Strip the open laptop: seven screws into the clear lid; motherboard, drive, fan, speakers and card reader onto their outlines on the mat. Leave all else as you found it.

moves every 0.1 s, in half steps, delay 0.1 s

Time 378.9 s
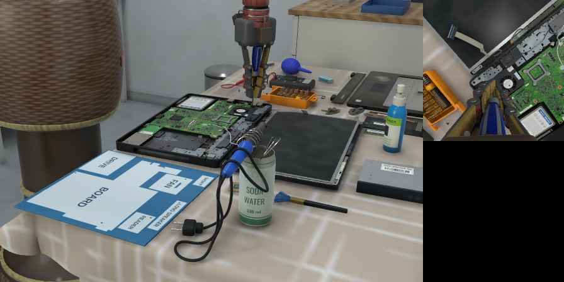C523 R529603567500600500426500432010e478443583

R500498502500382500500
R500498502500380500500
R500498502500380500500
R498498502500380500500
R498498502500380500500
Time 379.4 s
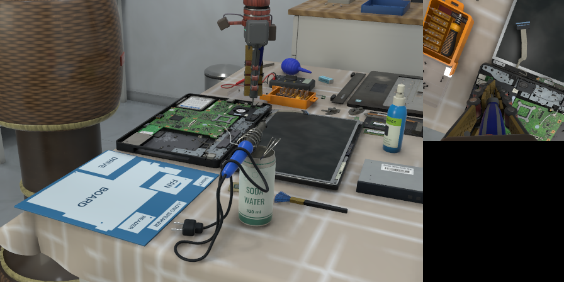C523 R529603567500600500522500402010e479443584

R498498502500380500500
R498498502500380500500
R498498502500380500500
R496498502500380500500
R496498502500380500500
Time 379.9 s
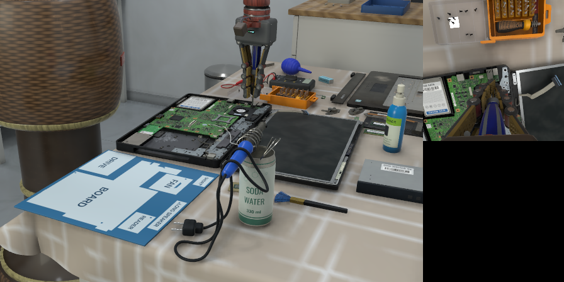C523 R529603567500600500592500460010e479443584

R496498502500380500500
R496498502500380500500
R498498502500388500500
R498498502500428500500
R498498502500470500500
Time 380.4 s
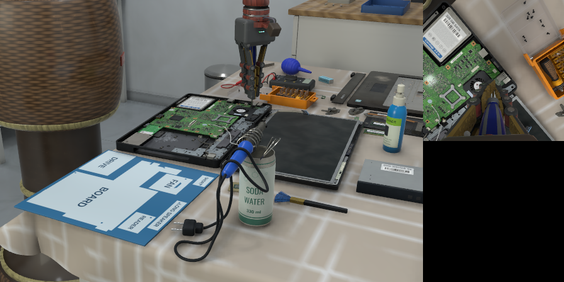C523 R529603568500600500583500556010e478443584

hold
hold
hold
hold
R498496500
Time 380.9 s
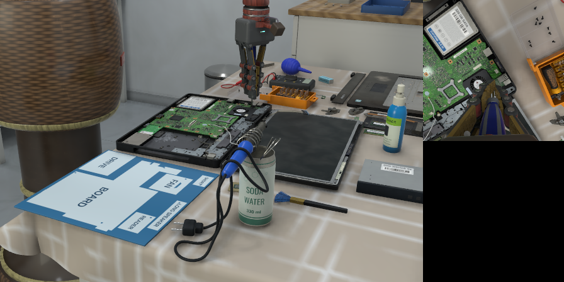C523 R529603568500600499580500561010e478443584

R500494502500508498500
R500492502500544498500
R500492500500582500500
R500494500500604500500
R500496500500610500500
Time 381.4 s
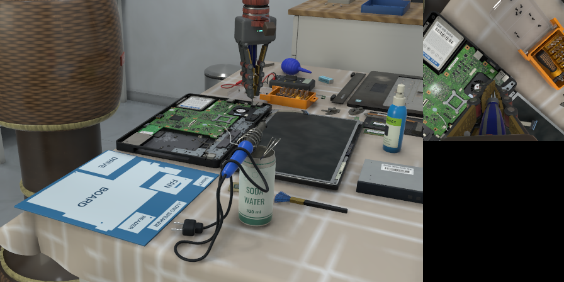C523 R529602568500600500598500518010e478443584

R500498500500610500500
R500498500500610500500
R500496500500610500500
R498496500500610500500
R498496500500610500500
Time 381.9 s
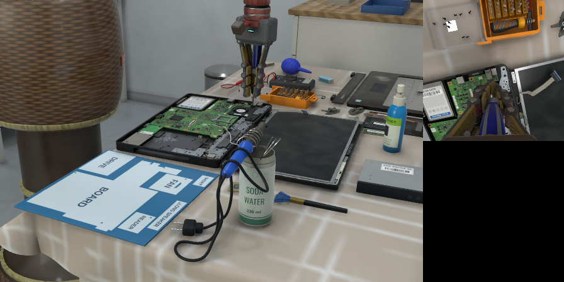C523 R529602567500600500577500436010e478443584

R498496500500612500500
R498496500500612500500
R498496498500610500500
R498498498500610500500
R498498500500610500500
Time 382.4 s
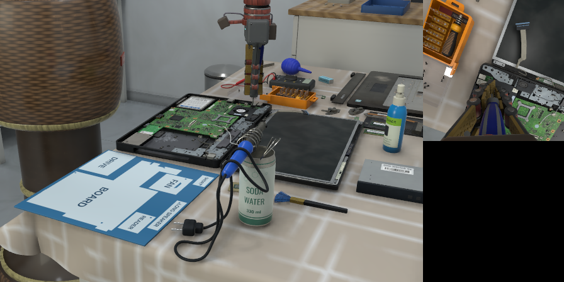C523 R529602567500600500491500400010e478443584

R496496502500610500500
R496496500500610500500
R496496500500610500500
R496496500500610500500
R496496502498612500500
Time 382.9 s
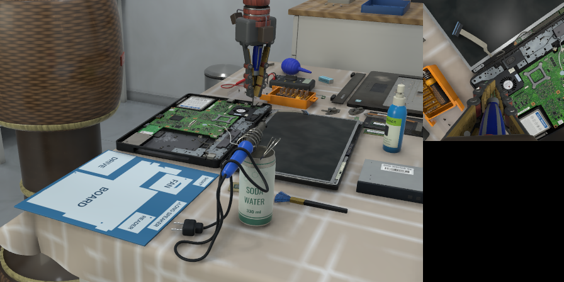C523 R529602567500600500409500459010e478443583

R496496502498612500500
R498498502500610500500
R498496502500610500500
R498496502500610500500
R498496504500610500500
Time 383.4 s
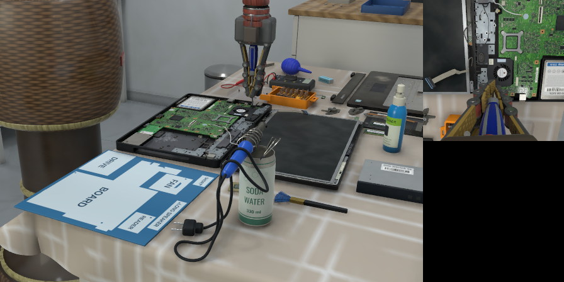C523 R529602567500600500410500544010e478443583

R498498504500610500500
R498498502500604500500
R498498502498568500500
R498498502498528500500
R498500502
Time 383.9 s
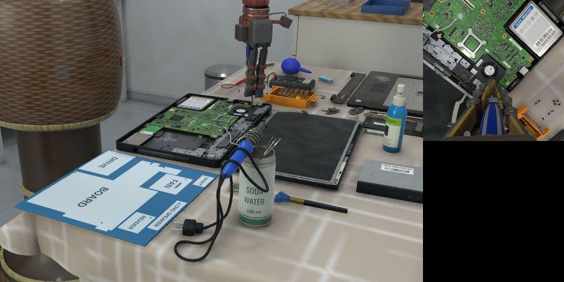C523 R529602567500600500467500594010e478443584

R496500500500492500500
R496500500500454500500
R498498500500412500500
R498498500500386500500
R498498500502380500500
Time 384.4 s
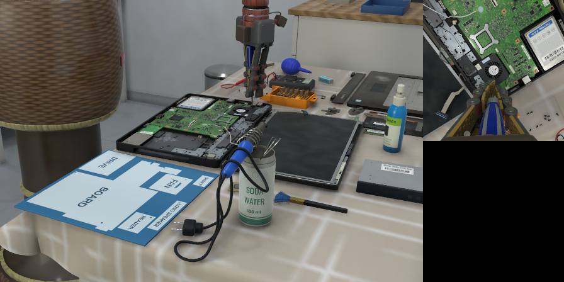C523 R529603567500600499425501567010e478443584

R498498500502380500500
R498498500500380500500
R500498500500380500500
R500498500500380500500
R500498500500380500500
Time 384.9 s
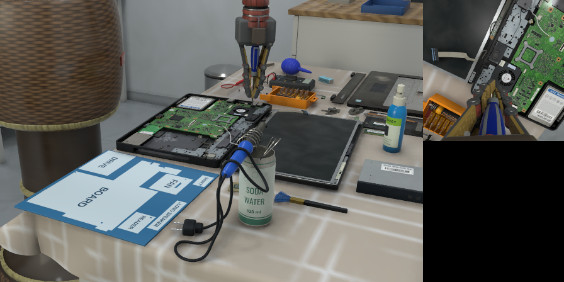C523 R529603567500600500402500479010e478443584

R500498502500380500500
R500498502500380500500
R500498502500380500500
R500498502500380500500
R500498502500380500500
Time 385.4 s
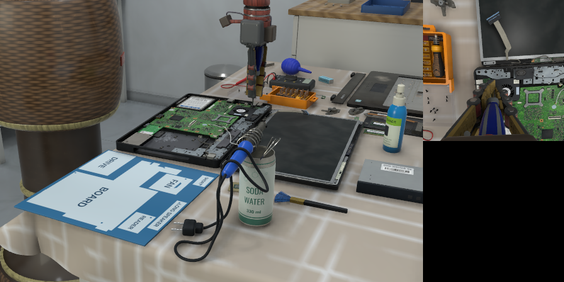C523 R529603567500600500480500402010e478443584

R498498502500380500500
R498498502500380500500
R498498502500380500500
R498498504500380500500
R498498504500380500500
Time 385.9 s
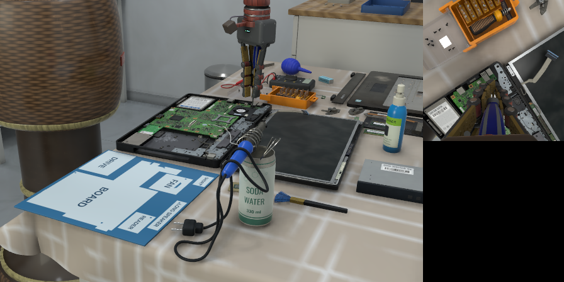C523 R529603567500600500568500426010e478443584

R498498502500380500500
R496498502502380500500
R496498502502380500500
R496498502500380500500
R496498502500388500500
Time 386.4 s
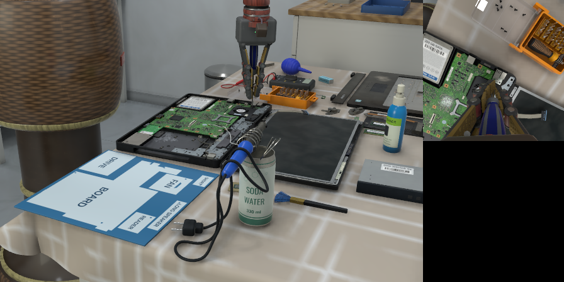C523 R529603568500600500598500522010e478443584

R498498502500428500500
R498498500500470500500
hold
hold
R498496502
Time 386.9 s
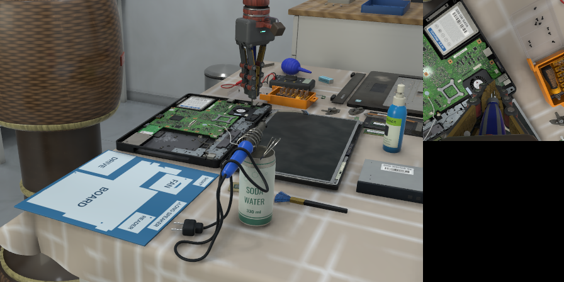C523 R529603568500600500579500561010e478443584

R498494502500508498500
R500492500500544498500
R500492500500582500500
R500494500500606500500
R500496500500610500500
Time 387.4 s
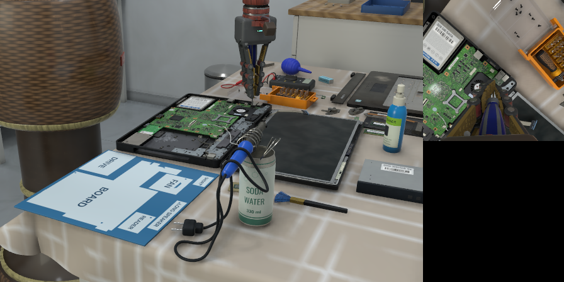C523 R529602568500600500598500518010e478443584

R500498500500610500500
R500496500500610500500
R500496500500610500500
R500496500500610500500
R498498500500610500500
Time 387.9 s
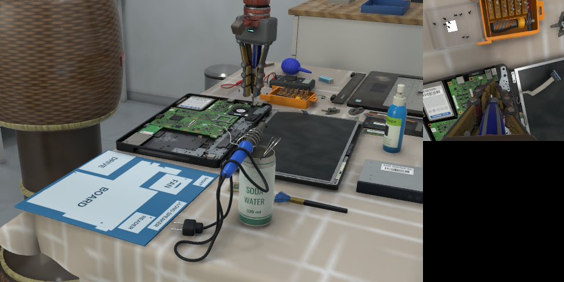C523 R529602567500600500577500436010e478443584

R498496500500610500500
R498496500500610500500
R498496500500612500500
R498496500500612500500
R498496500500610500500
